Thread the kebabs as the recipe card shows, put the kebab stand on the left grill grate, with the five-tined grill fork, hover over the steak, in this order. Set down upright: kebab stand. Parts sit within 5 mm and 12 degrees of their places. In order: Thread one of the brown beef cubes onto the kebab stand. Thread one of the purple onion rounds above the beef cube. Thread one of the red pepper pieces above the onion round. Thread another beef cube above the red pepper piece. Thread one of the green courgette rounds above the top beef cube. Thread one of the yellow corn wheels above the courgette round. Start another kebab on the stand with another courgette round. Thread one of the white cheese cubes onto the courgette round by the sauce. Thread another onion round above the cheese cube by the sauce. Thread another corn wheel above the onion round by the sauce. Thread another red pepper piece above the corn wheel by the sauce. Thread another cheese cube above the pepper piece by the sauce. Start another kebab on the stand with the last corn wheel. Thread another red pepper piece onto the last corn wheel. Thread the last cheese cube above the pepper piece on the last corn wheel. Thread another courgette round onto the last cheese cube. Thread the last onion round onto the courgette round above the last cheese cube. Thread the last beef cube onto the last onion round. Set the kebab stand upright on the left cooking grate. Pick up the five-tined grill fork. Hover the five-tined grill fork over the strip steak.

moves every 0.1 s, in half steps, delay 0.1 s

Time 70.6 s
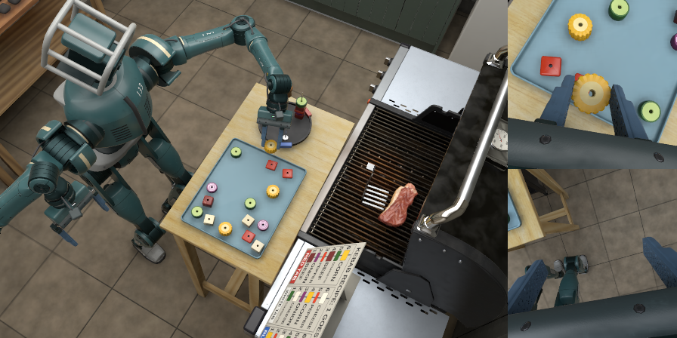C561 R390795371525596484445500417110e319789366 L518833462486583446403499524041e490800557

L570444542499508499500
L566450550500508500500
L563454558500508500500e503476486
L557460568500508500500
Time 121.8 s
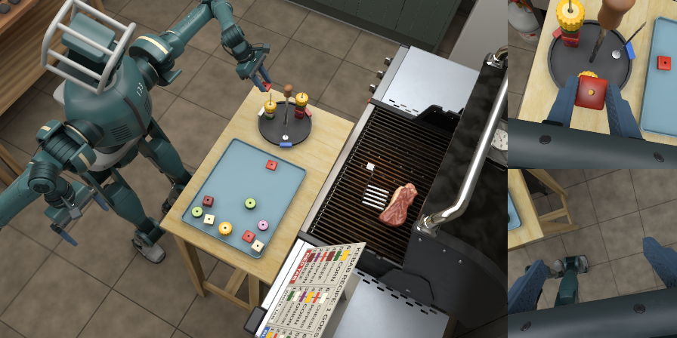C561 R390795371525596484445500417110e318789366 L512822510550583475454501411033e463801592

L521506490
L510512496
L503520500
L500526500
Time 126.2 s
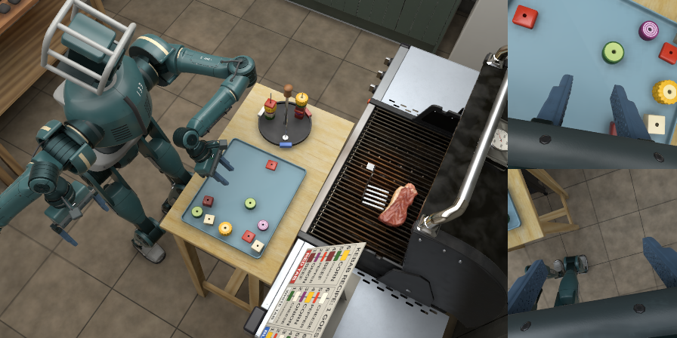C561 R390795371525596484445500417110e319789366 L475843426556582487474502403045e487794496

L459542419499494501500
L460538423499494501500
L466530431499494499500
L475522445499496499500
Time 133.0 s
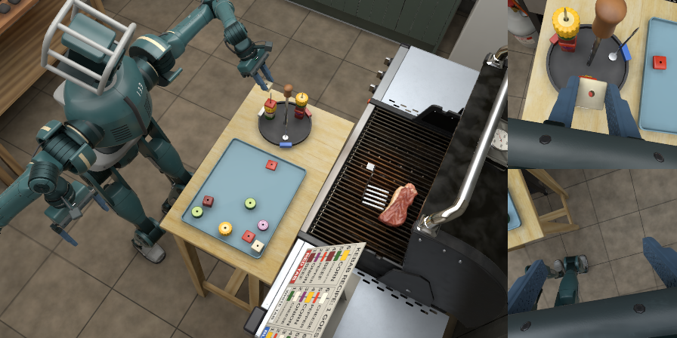C561 R390795371525596484445500417110e319789366 L514819509549583472449501414031e464801591

L508512494
L503520500
L501528501
L500536500
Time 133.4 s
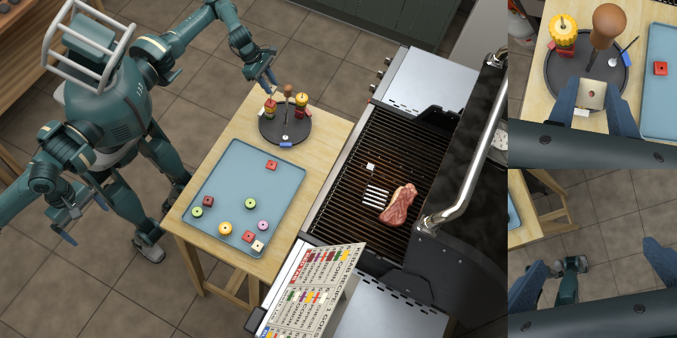C561 R390795371525596484445500417110e318789366 L515822508549583472449501414031e464801592

L499544499
L499550501
L499550501
L500538500
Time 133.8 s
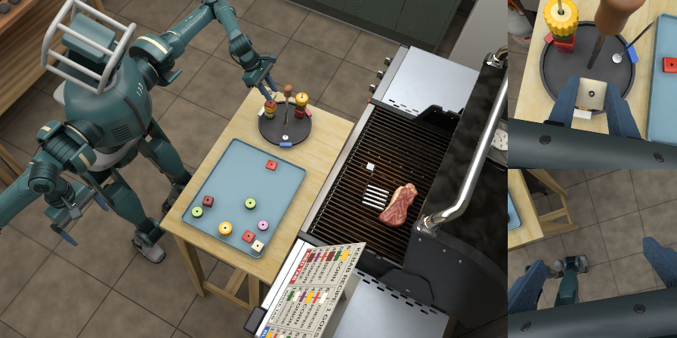C561 R390795371525596484445500417110e319789366 L515834508549583472449501414031e462803593

L500524500
hold
hold
hold
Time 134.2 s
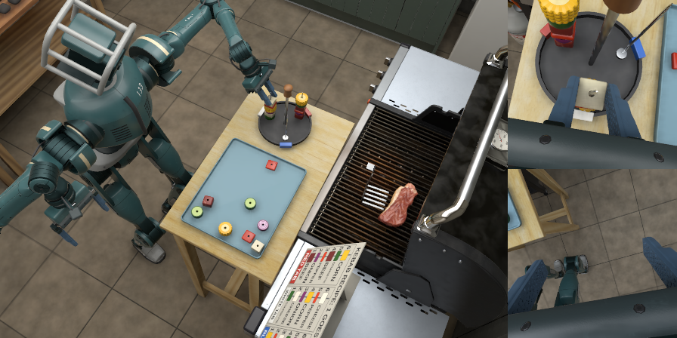C561 R390795371525596484445500417110e318789366 L515837508549583472449501414031e461803594

L500500500500500500525
hold
hold
hold
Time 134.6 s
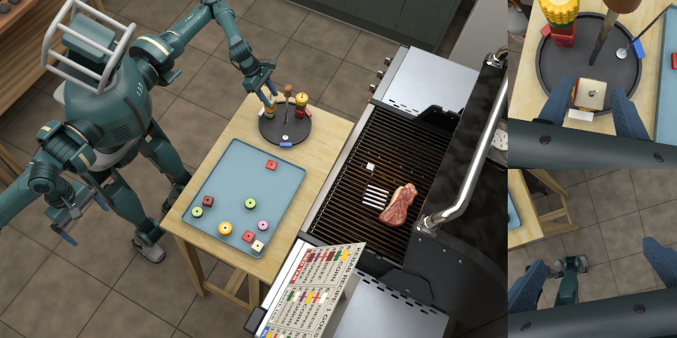C561 R390795371525596484445500417110e318789366 L515837508549583472449501414056e461803594

hold
hold
L494494503
L486484509
L472472512
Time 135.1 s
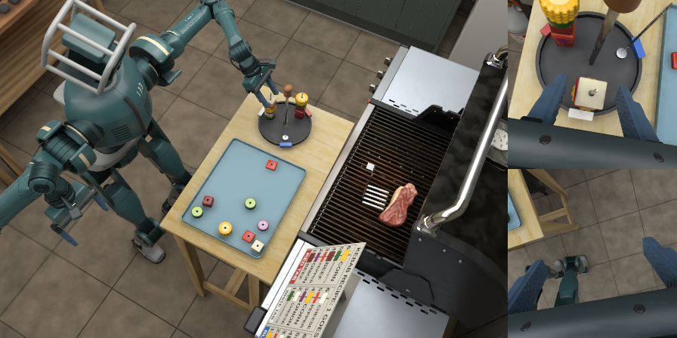C561 R390795371525596484445500417110e319789366 L513836509549583472449501414056e460803594

L461458512500504500500
L456452491500508500500
L455448451500512500500
L462456419500516500500
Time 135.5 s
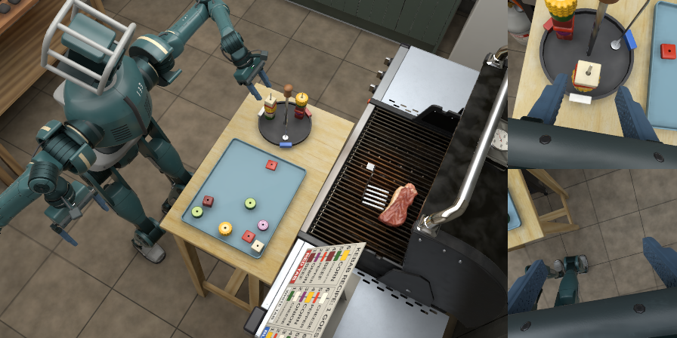C561 R390795371525595484445500417110e318789366 L505827508548582470446501416056e461802594

L468468403500518500500e574464438
L470482399500518500500e574458429
L472492396500518500500
L477506394499518501500
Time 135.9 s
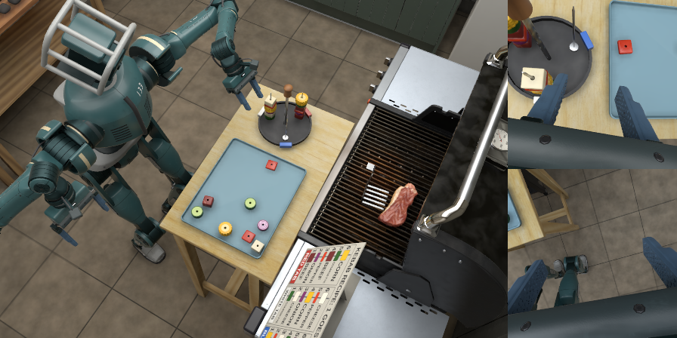C561 R390795371525595483445500417110e318789366 L497821484543582463434502425056e478794578

L480514397499518501500
L480522397500518500500
L478528399500518500500
L478534401500516500500e535492412
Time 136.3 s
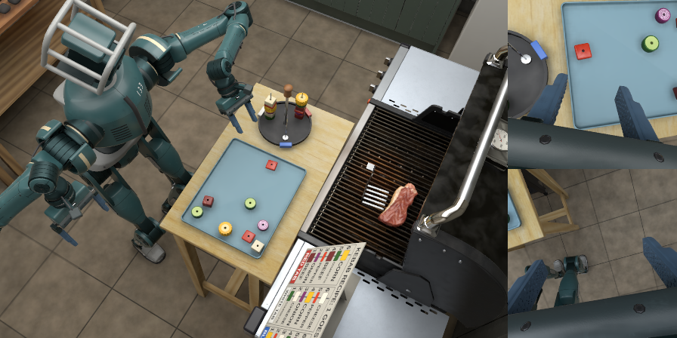C561 R390795371525596484445500417110e318789366 L492825462538583458424501435056e489791558

L481538404497514500500
L483540406499514499500
L481544404500514500500
L481544407500514500500
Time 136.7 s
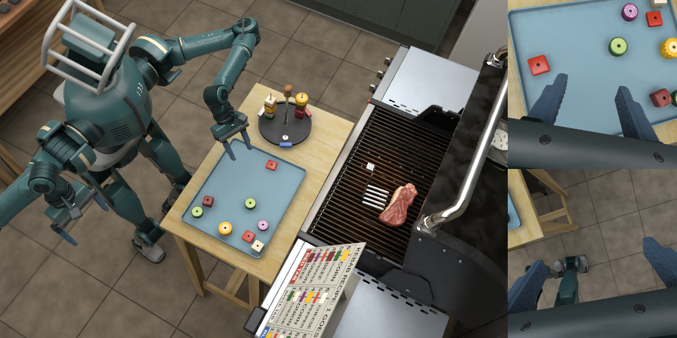C561 R390795371525596484445500417110e318789366 L487834441533583455418501443056e494792537

L481546407497512500500
L481544407497510500500e500516414
L481544407499510499500
L483540406499510499500
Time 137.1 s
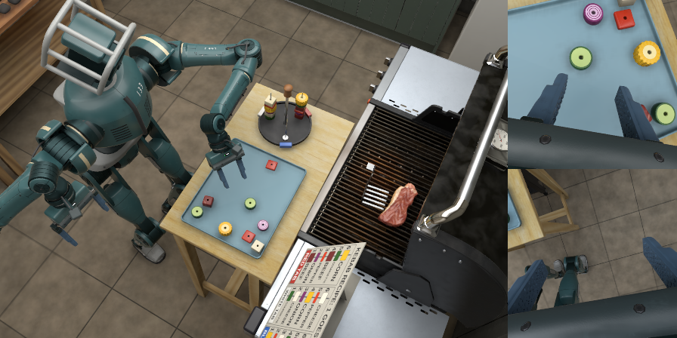C561 R390795371525596483445500417110e318789366 L482843422529583452414501449056e494796517

L481538404500508500500
L483534411500506500500
L484528424499506499500
L489518439
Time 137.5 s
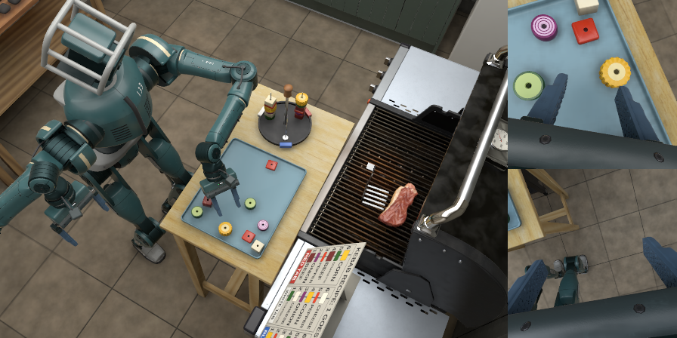C561 R390795371525596484445500417110e318789366 L477852400526583450411501455056e489801499

L492512456
L497506475
L501502490500502500500
L501500499
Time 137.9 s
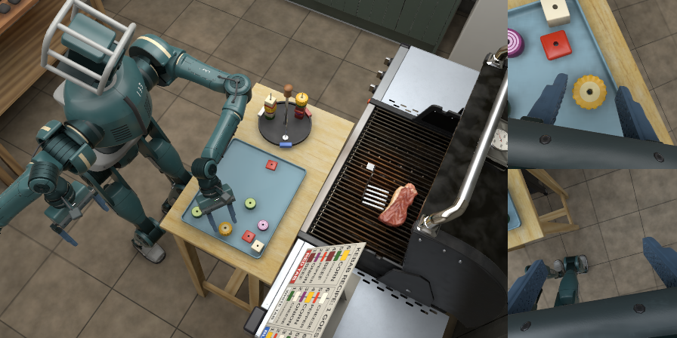C561 R390795371525596484445500417110e318789366 L476853394526582450410502456056e486802493

hold
hold
L501508501
L501518501
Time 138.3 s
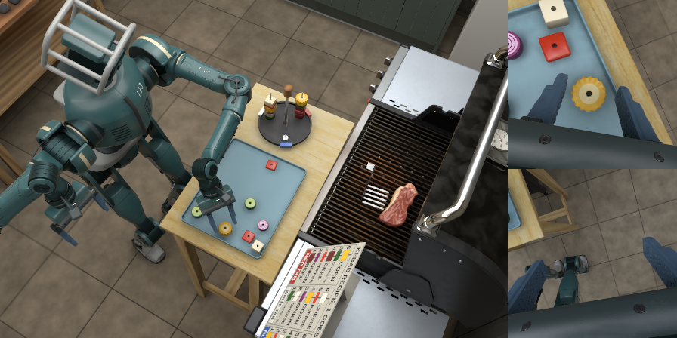C561 R390795371525596484445500417110e318789366 L476855394526582450410502456056e486803493

L500524500
L500522500
L500518500
L500512500
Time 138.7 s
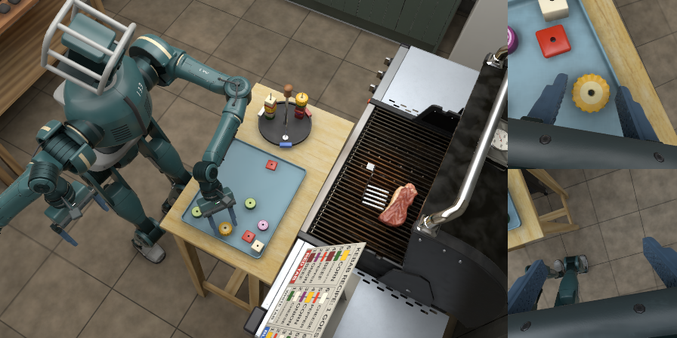C561 R390795371525596484445500417110e318789366 L476859394526582450410502456056e486805493

L500508500
hold
L500500500
hold
L500500500500500500495
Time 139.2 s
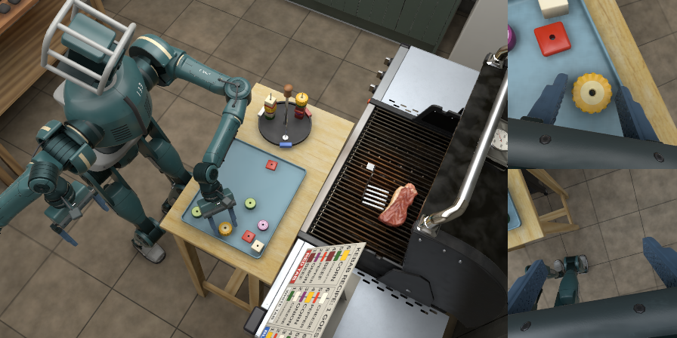C561 R390795371525596484445500417110e318789366 L476860394526582450410501456056e486806493

hold
L500500500500500500495
hold
L500500500500500500495
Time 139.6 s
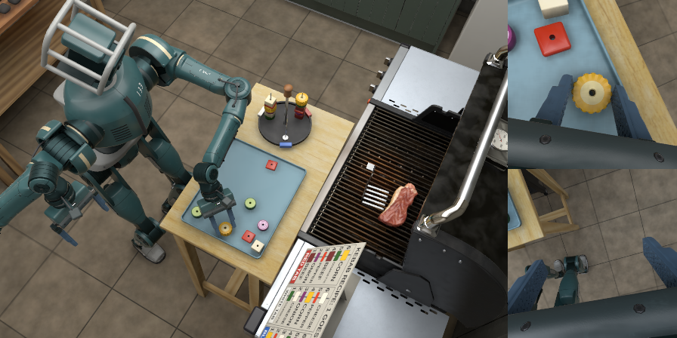C561 R390795371525596484445500417110e318789366 L476860394526582450410501456044e486806493

hold
L500498500500500500495
L500490500
L500480500500500500495
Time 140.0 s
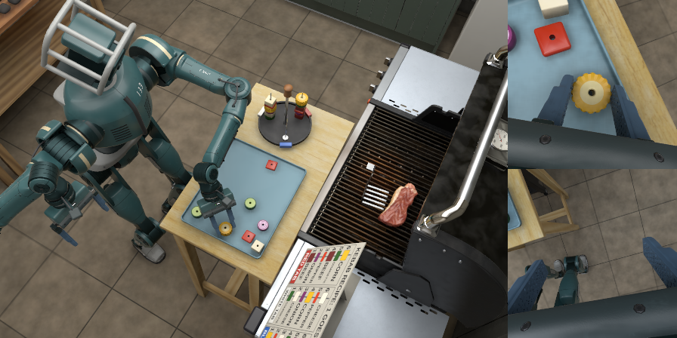C561 R390795371525596484445500417110e318789366 L476858394526582450410502456043e486805493

L503466506500496500500e504476504
L507452513500492500500e504468510
L519452535500484500500e510466524
L529462556500474500500
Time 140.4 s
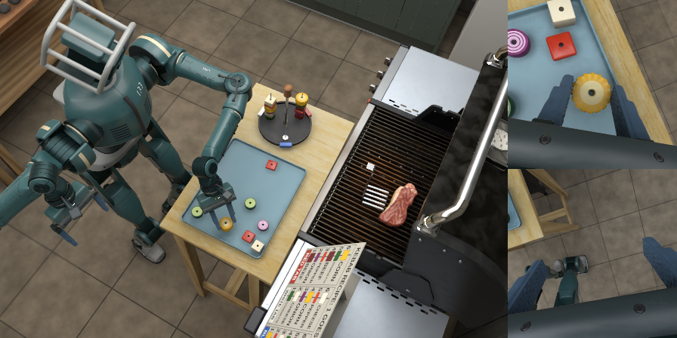C561 R390795371525596484445500417110e318789366 L478850398529582451413502450043e487800496

L534466566500468500500
L534468566500464500500
L534470563500464500500
L532472559500466500500
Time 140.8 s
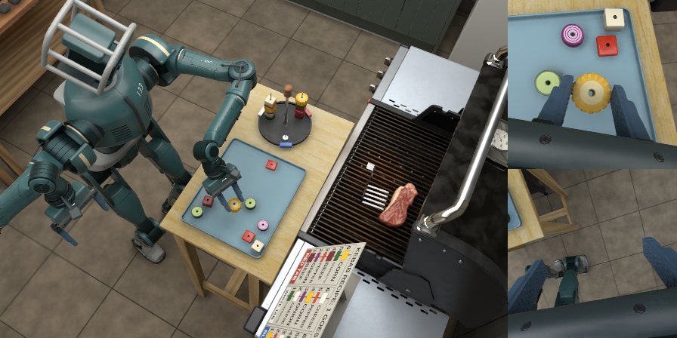C561 R390795371525596484445500417110e319789366 L486843412541582460429501430043e490795505

L532474559500464500500
L531474557501464501500
L529476556503466500500
L529476556501466499500
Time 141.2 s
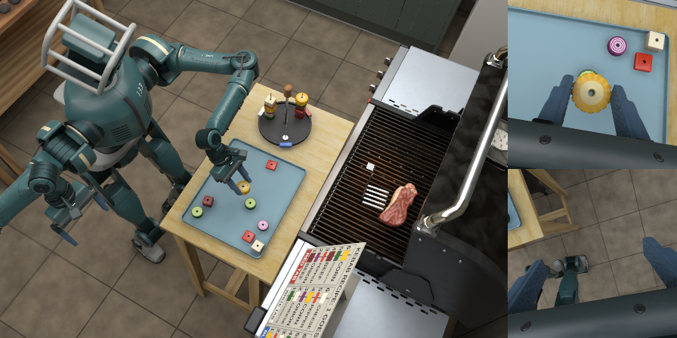C561 R390795371525596484445500417110e319789366 L493837425550582472450501413043e492792511

L529476556500464500500
L529476556500464500500
L529478559500464500500e502482527
L528480557500466500500
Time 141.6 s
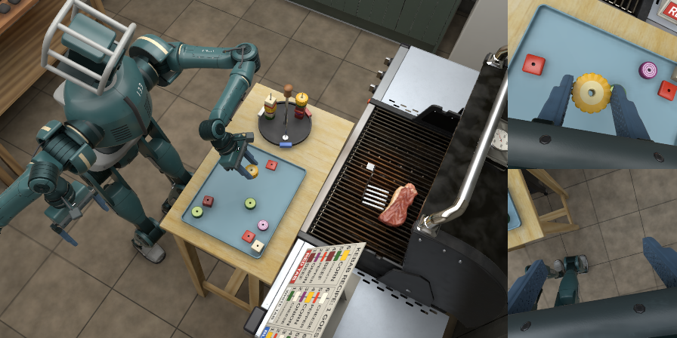C561 R390795371525596484445500417110e318789366 L500831439557582488479501402043e492789517

L531478557503466500500
L531478557503464500500
L529480559500464500500e496472530
L530482562500466500500e491454536
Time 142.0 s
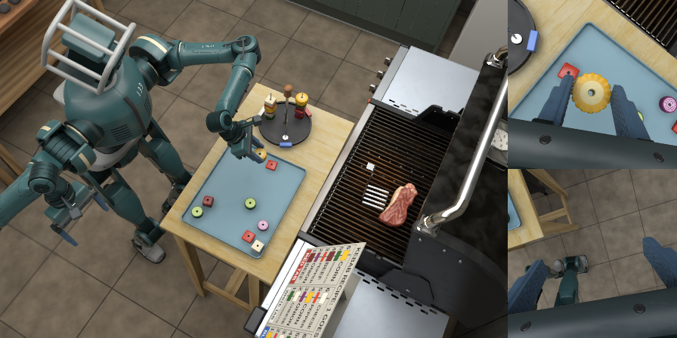C561 R390795371525596484445500417110e318789366 L507827452558582504506501400043e492785522

L530482564500466500500e491460536
L530482567500466500500e491468538
L530482573500466500500e487464540
L528482577500464500500e484462540
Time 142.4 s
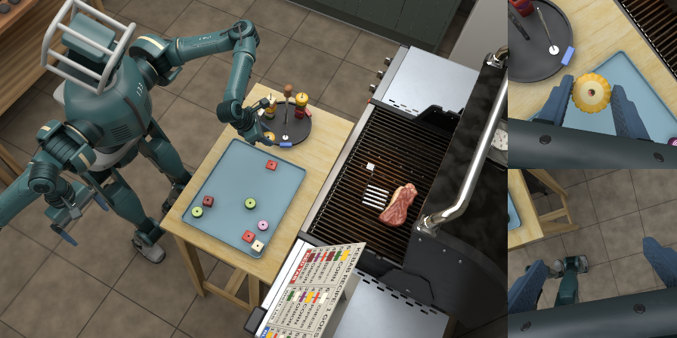C561 R390795371525596484445500417110e318789366 L514823465555581517528501404043e490776531

L525480572501468501500e485470538
L522482560501476501500e485472533
L516486546500482500500e488480527
L512488534500486500500
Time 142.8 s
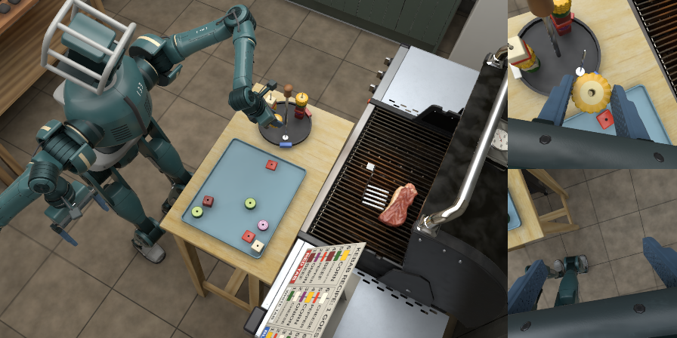C561 R390795371525596484445500417110e318789366 L519819479551582528547501412043e487770539

L506494517
hold
L500500500
hold
L503500503
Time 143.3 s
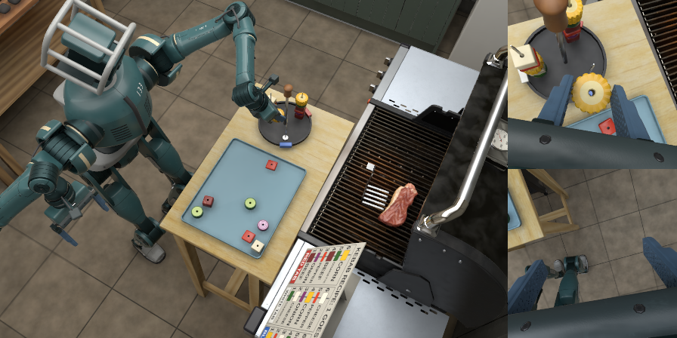C561 R390795371525596484445500417110e318789366 L520818481550582530549501413043e487770540

L517500511
L533500521
L537500522
L534502522
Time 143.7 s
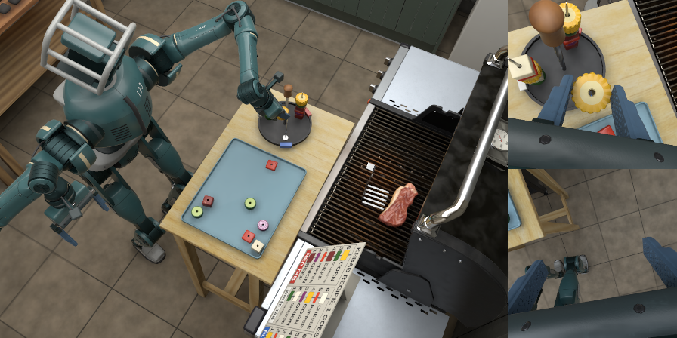C561 R390795371525596484445500417110e318789366 L525818485549582530550501413043e487772543

L523508514
L510516507
L504522501
L500526500
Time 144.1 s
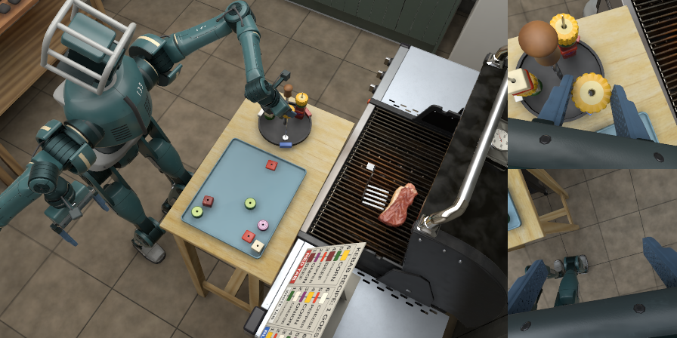C561 R390795371525596484445500417110e318789366 L529822487550582530549501413043e488774545

L499536499
L500548500
L500566500
L500578500e508522494
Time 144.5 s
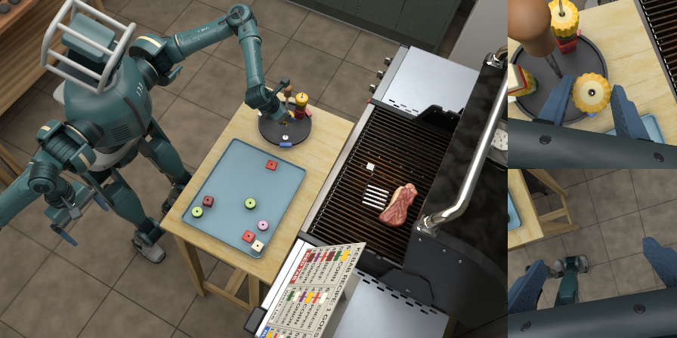C561 R390795371525596484445500417110e318789366 L529832486550582530549501413043e489778544

L500586500
L499588499
L499578499
L500560500
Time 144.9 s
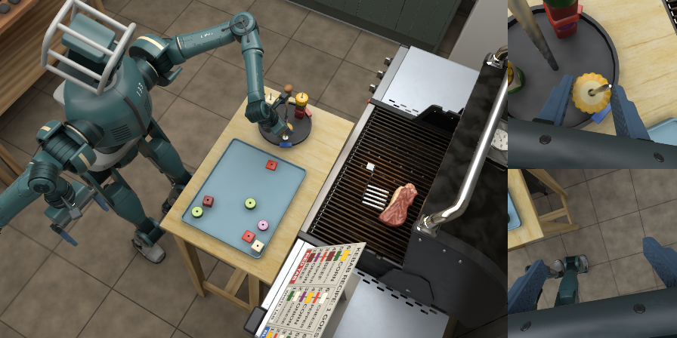C561 R390795371525596484445500417110e318789366 L529852486550582529549501413043e492785542

L500542500
L500524500
L500510500
hold
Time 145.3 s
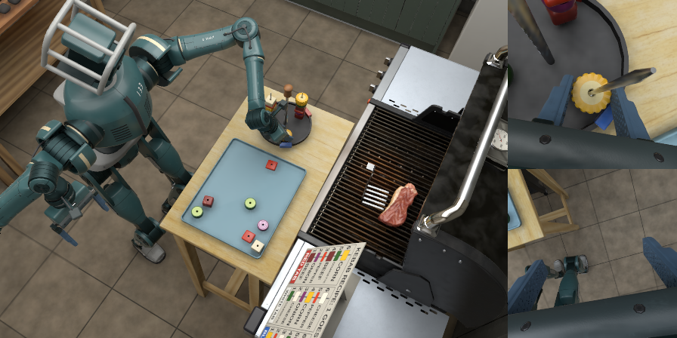C561 R390795371525596484445500417110e318789366 L529857486550582529549501413043e492787541

hold
L500500500500500500510
hold
hold
hold
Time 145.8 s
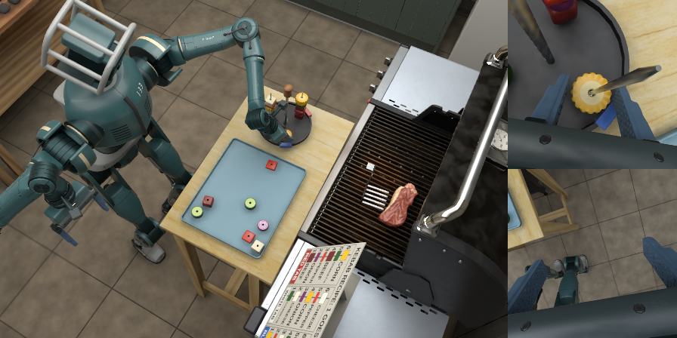C561 R390795371525596484445500417110e318789366 L529857486550582529549501413053e492787541

L499498499
L491490495
L480480489
L468470481500496500500
L464466474500490500500
